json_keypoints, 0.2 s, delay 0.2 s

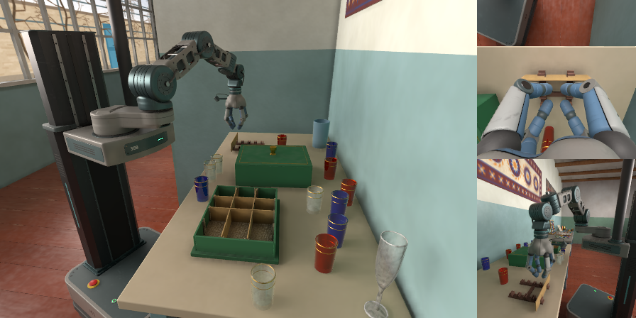R 184 572 117, 0 0 -100, 35 94 0, 28, tips 0 -24 158, 23 0 158, 0 23 157, -23 0 158. Base. Camera 933 -508 481, -52 76 -39, 83 56 -2
{"arm": {"points": [183.8, 572.8, 237.0, 175.6, 550.0, 117.1, 192.3, 594.7, 117.0], "thumb": [0.0, -23.6, 157.5], "index": [23.3, 0.0, 157.5], "middle": [0.0, 23.2, 157.3], "ring": [-22.9, 0.0, 157.6]}, "base": [0.0, 0.0, 0.000]}

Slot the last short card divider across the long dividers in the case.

{"arm": {"points": [173.3, 568.4, 183.0, 165.0, 545.7, 63.0, 181.9, 590.7, 63.0], "thumb": [0.0, -23.5, 157.3], "index": [23.7, 0.0, 157.3], "middle": [0.0, 23.5, 157.1], "ring": [-23.3, 0.0, 157.4]}}
